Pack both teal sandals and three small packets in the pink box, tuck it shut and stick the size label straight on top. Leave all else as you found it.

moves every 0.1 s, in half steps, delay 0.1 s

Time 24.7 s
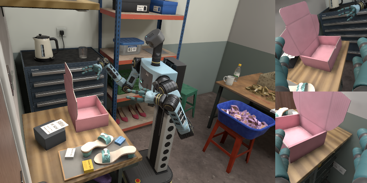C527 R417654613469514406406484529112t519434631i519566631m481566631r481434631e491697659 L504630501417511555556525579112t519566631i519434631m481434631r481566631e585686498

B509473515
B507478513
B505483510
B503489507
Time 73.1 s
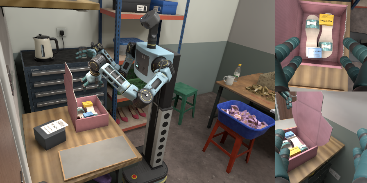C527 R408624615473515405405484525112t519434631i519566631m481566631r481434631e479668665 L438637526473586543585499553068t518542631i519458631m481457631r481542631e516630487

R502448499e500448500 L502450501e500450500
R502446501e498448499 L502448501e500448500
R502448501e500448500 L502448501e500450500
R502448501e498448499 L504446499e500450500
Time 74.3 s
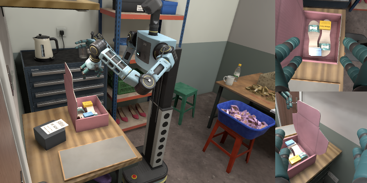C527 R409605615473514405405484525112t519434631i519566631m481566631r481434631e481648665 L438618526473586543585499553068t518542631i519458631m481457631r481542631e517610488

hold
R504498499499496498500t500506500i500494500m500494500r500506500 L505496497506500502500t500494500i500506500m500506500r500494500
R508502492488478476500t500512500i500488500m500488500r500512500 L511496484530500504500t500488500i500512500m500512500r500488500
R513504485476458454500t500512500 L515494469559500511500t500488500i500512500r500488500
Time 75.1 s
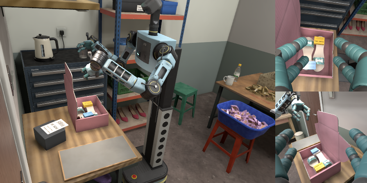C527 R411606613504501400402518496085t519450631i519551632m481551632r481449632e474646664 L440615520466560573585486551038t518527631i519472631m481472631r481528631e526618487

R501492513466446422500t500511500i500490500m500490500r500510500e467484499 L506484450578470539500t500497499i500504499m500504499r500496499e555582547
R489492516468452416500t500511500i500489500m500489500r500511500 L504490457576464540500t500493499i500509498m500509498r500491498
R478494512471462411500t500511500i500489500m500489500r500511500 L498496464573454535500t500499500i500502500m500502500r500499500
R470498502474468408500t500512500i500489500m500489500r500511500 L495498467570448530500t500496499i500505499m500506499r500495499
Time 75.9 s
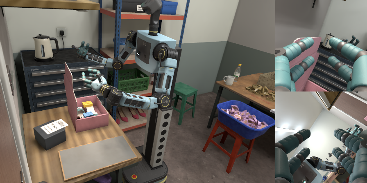C527 R404604612518443420479578440032t519477631i519525631m481525631r481475631e471646658 L437610503421470553561460569026t518521631i519479631m481479631r481521631e546647512

R450506449490508397500t500506499i500492498m500492498r500508498 L471502448572442481500
R451506445490514402500t500501500i500499500m500499500r500501500 L470502446570446474500
R458504451492518417500t500505499i500491498m500491498r500509498 L474498453559458475500
R468502460495520436500t500498501i500501501m500501501r500499501 L478492467547470480500e548432372
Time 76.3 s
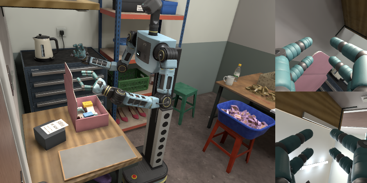C527 R394605603479439424524573435025t519480631i519521630m481521630r481479630e482650655 L431611493406468511532427561027t518522631i519478631m481478631r481522631e552648515

R476500468498520449500 L481488480538478484500e542366308
R479500471498518454500 L486498475536478483500e527338310
R478500473500520456500 L490510468535478479500e505356364
R478502475502520455500 L493512467536480477500e489398422
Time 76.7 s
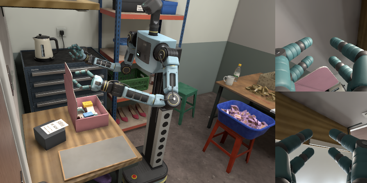C527 R389606598456447428537562431026t519479631i519521631m481521631r481479631e486652656 L427610489403476494519414547027t518522631i519478631m481478631r481522631e557632492

R477502477506522456500i500501500m500501500 L488508478534484476500
R480500476506522458500 L486506484536486477500
R483500470509520459500e377380669 L485504487538486475500
R484510468515518454500e350336657 L484506489541488472500
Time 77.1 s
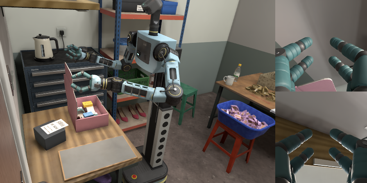C527 R384606592433465434545552427027t519478631i519522631m481522631r481479631e478643675 L425612483403493478501403526027t518522631i519478631m481478631r481522631e553616480

R480526474525518449500 L484508491542488470500
R476540475534516445500 L485510494547488467500
R479548463550508439500 L487512494556488458500
R486554453564494437500 L492516500563488447500
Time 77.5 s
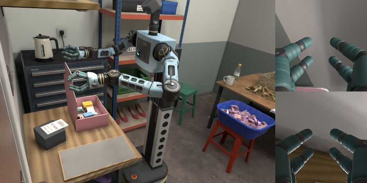C527 R381609587422489438551547428028t519478631i519522631m481522631r481479631e459623688 L422614481405513472485401504027t518522631i519478631m481478631r481522631e549611478

R495554453576478436500 L499518504563490439500
R499548460579464441500 L506522508563494432500
R502534469577450447500e437432436 L516524511560500428500
R504524478570438451500e445450424 L524528509558506427500
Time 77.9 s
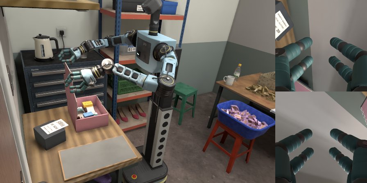C527 R378620579431541440572550452028t519478631i519522631m481522631r481478631e445605683 L421618481418552478455416468027t518522631i519478631m481478631r481522631e540604476

R507518483560428450500e450464411 L531536507559512429500
R512518487550422450500 L534542503562518434500
R519528485536418448500 L531550502568524442500
R524540480524422451500 L524554505566526456500
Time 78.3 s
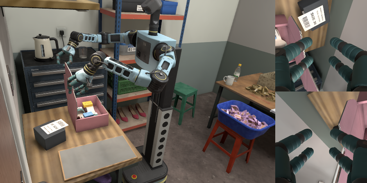C527 R378626577472579445594535502028t519478631i519522631m481522631r481478631e436598670 L426625482447585506426457449027t518522631i519478631m481478631r481522631e529600478

R525554472513442462500 L509558513549518472500
R523554471506466479500 L499552518527510487500
R516538482 L498534516
R509518496501496498500 L501514511502500499500
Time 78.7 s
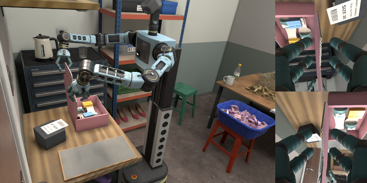C527 R382634572512586451591510540028t519478631i519522631m481522631r481478631e432597652 L428635484468586539414490450027t518522631i519478631m481478631r481522631e520601482

hold
hold
hold
hold
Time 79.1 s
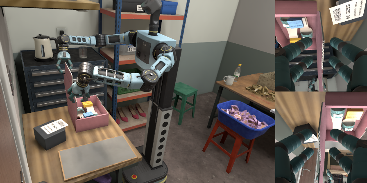C527 R384637572514586451591509542028t519478631i519522631m481522631r481478631e432598650 L428637485468586540414491450027t518522631i519478631m481478631r481522631e519602483

R502498501
hold
R505496504 L504498501
hold
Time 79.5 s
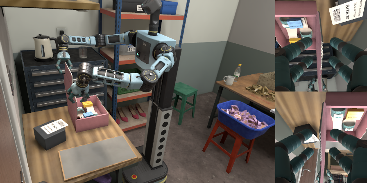C527 R383637571514586451591509542028t519478631i519522631m481522631r481478631e432598650 L428637485468586540414491450027t518522631i519478631m481478631r481522631e519602483

hold
hold
R507520490t500503500i500497500m500497500r500503500 L495520511t500497500i500502500m500502500r500498500
R510538478t500506500i500495500m500495500r500505500 L488538521t500494500i500505500m500505500r500496500
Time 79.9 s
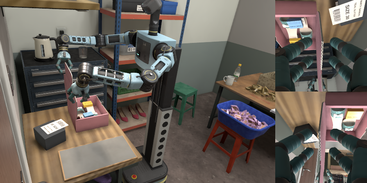C527 R383637571514586451591509541028t519478631i519522631m481522631r481478631e432598650 L428637485468586540414491450027t518522631i519478631m481478631r481522631e519602483

R511546474i500495500m500495500r500505500 L487546525
R508538479t500506500i500495500m500495500r500505500 L488538520t500494500i500505500m500505500r500496500
R505522489t500506500i500495500m500495500r500505500 L494520513t500494500i500505500m500505500r500496500
Rt500506500i500495500m500495500r500505500 Lt500494500i500505500m500505500r500496500
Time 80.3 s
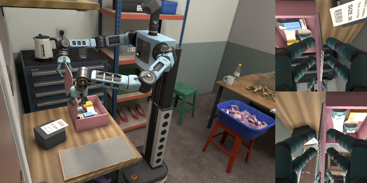C527 R385644567514586451591509542014t519486631i519516631m481516631r481485631e433601647 L425644488468586540414491450014t518514631i519484631m481484631r481517631e517605485

Rt500506500i500495500m500495500r500505500 L503500505t500494500i500505500m500505500r500496500
R505498504500504500500t500506500i500495500m500495500r500505500 L503500503499496502500t500494500i500505500m500505500r500496500
R511500505500516500500t500506500i500495500m500495500r500505500 L509500505500484500500t500494500i500505500m500505500r500496500
R519500507501530498500i500495500m500495500r500505500 L516500509501470498500i500505500m500505500r500496500
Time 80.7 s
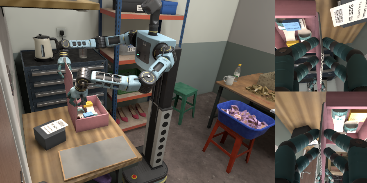C527 R385645567513586451592509539002t519493632i519511631m481511631r481490631e433602648 L425645489467586539415491448001t518507632i519489631m481489631r481513631e518606485

R528498510502548494500t500501500i500497500m500499500r500505500 L524498517504452495500t500499499i500503500m500499500r500496500
R537498510500562492500t500505497i500494497m500494497r500505497e508508560 L528498525505438495500i500500499r500496500
R540498505500570492500t500512494i500486493m500485493r500513493e509504557 L529498529507430496500t500499499r500496501
R543500502498572491500t500519490i500478488m500475486r500520488e508502546 L526498532507428496500t500494498i500506498m500507498r500497499
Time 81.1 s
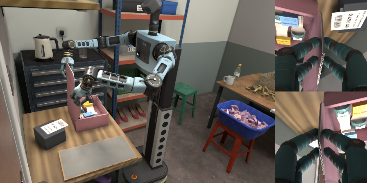C527 R389645568501587450599506513000t519492632i519508631m481511632r481494631e434603656 L428645491459586530432494427002t519509632i519491631m481488631r481509631e525608482

R542498497498572491500t500520489i500478487m500474485r500520488e506500531 L523498538509428496500t500487495i500516494m500517493r500488494
R541498493496572491500 L518498540509428496500t500481491i500523488m500525487r500481488
R541498489494572490500t500518490 L515498542513428499500t500480489i500523486m500525486r500480487
R541500487491570489500m500476486 L513500541514430502500r500481488
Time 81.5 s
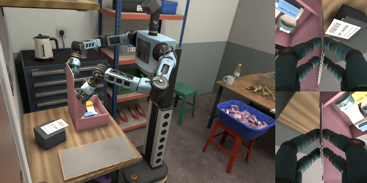C527 R396645568482586453594501465000t519494631i519507630m481508631r481495630e436603664 L432645497451586512474499403000t519507632i519494630m481491631r481505629e534609479

R542500483488568490500 L511500543515432504500m500523487
R540502482486566492500 L509500542517434507500t499482490i500523486
R540504482481562495500 L509502542517438513500
R542506483476556497500 L509506542515442519500
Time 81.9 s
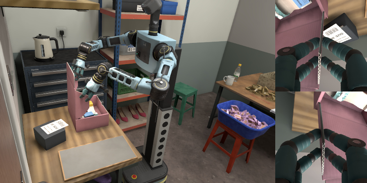C527 R402645565468584457573493432000t519495631i519508631m481508631r481495630e436606664 L433645504446584500513508401000t519506631i519493630m481491631r481505629e535612480

R543510487472550503500 L513508541514450525500
R544514492471544506500i500476486 L516512540511456528500
R543518495471536513500 L521516537507464533500
R546522500472528519500 L526522534502470536500
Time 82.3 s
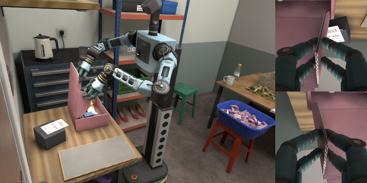C527 R408647564453576455552482416000t519495630i519508631m481508631r481495630e439612665 L436648510436576488538518409000t519506630i519492631m481491631r481505629e539618482

R549532510471518529500 L536530533492482542500
R553540517473508538500 L545540531483490545500
R554550523473500544500 L556548530478496548500t500484492i500526485r500482490
R552556523474494547500 L558554531476496547500e574536525
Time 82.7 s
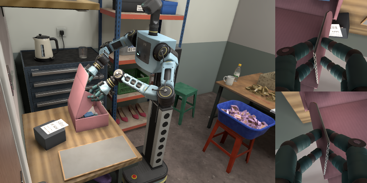C527 R415652565438560449548478415000t519495630i519509631m481509631r481495630e443618669 L441652514423560479542522412000t519505630i519492631m481491631r481505629e546622484

R548560522474492549500 L558560531474494547500e567542535
R544564521476492549500t500516492m500475485r500519490 L556564530472494548500e556546545
R540568522478490550500e549542518 L554568530470494546500e546550550
R533570522482490549500e542538508 L551570527467496543500
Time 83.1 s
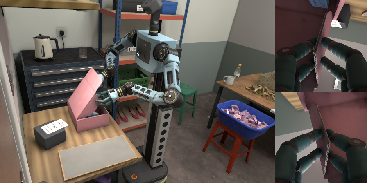C527 R423663569426529439558481421000t519495630i519509631m481509631r481495630e455628677 L451663519410530468539520410000t519506630i519492631m481491631r481505629e560631491

R525564522489486547500 L546562521464498533500
R517552519497486541500 L537550515464500523500
R510532515501490527500 L524532511474500511500
R506516508 Li500527484
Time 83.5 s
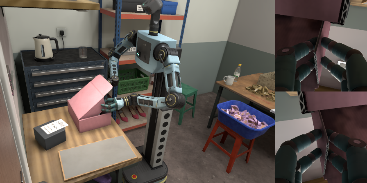C527 R426671572427509433567493426000t519495630i519509631m481508631r481495630e459632677 L458672522407509463537509408000t519506630i519492631m481492631r481505629e563636497

hold
L502500501496500501500
hold
hold
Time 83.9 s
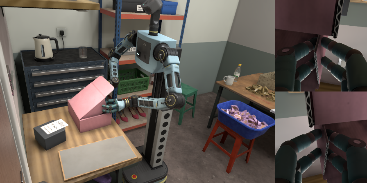C527 R427672573427508432568494426000t519495630i519509631m481508631r481495630e459632677 L458672522407507463537508408000t519506630i519492631m481492631r481506629e563636498

L500500500t499488495i500521488m500517491r500486493
Ri500475485 Lt500496499i500507497m500506498r500495498
Lt500501500i500499500m500499500r500501500
L502500501t500503500i500497500m500497500r500503500
L509498505t500505500i500495500m500495500r500505500
L520496510t500519499i500483499m500483499r500518500
L543494523t500527499i500475500m500475500r500533500
